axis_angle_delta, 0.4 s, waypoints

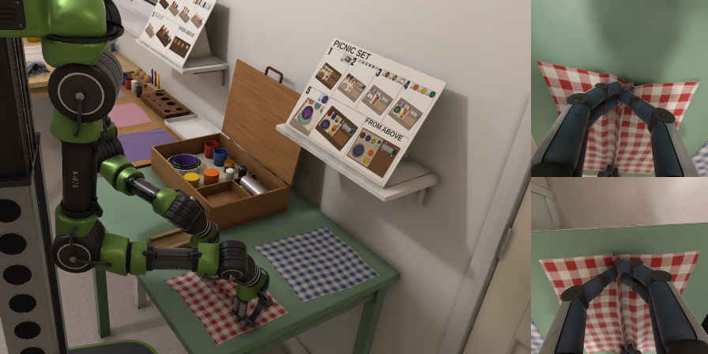R 437 -245 17, 0 0 -100, -93 -38 0, 0, tips 0 -10 146, 12 5 147, -12 6 147. L 352 -33 18, 0 0 -100, 93 37 0, 0, tips 0 8 146, 12 -6 147, -12 -8 147. Base. Camera 122 -1214 1027, 27 83 -49, 96 -26 9

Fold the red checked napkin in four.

right position: 0.0 0.0 -0.4; rotation: -0.27 0.96 0.12 0.2; thumb: 0.0 1.6 -0.8; index: 0.0 -1.2 -0.6; middle: 0.0 -1.3 -0.6
left position: 0.0 0.1 -0.3; rotation: 0.54 0.81 -0.21 0.2; thumb: 0.0 -1.8 -0.9; index: 0.0 1.2 -0.6; middle: 0.0 1.4 -0.6
base: 0.0 0.0 0.0
